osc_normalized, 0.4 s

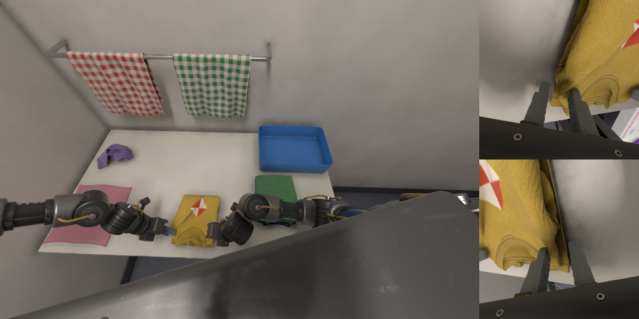R 279 36 34, 19 38 -91, -26 -87 -42, 27. L 332 205 34, -12 -40 -91, -26 -87 42, 26. Base. Head -15 56. Camera 119 -18 760, 54 -14 -83, -26 -97 0

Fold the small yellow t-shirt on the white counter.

[-0.009, -0.056, 0.036, 0.000, 0.000, 0.000, 0.52, 0.022, 0.055, 0.037, 0.012, -0.002, 0.003, 0.52, 0.000, 0.000, 0.000, 0.000, 0.000]
